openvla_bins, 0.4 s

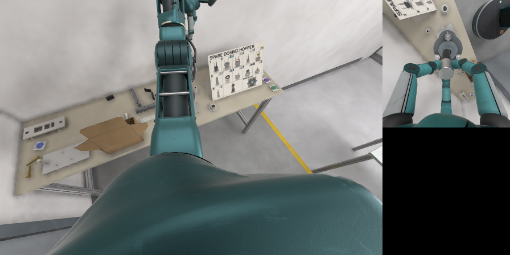R -21 -377 597, -1 46 89, -60 71 -38, 24, tips 0 -20 152, 17 10 152, -19 11 152. Base. Head -20 62. Camera 1607, 0 -47 -88

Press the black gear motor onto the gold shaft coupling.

117 136 139 127 127 122 16 128 128 128 128 128 128 128 128 128 128 128 128 128 128
